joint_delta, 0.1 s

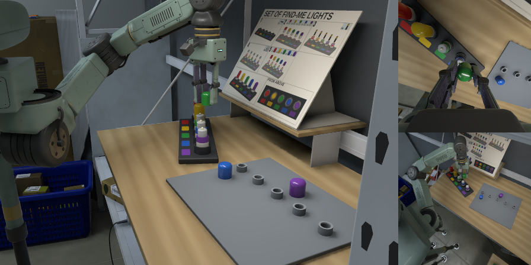R joints -68 112 61 99 61 112 103, 637 89 149, 0 0 -100, 56 -83 1, 30. Torso joints 570. Base. Camera 426 -828 376, 19 92 -33, 98 -20 -1

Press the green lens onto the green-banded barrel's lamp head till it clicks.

R441505513485508496579492 B500500500
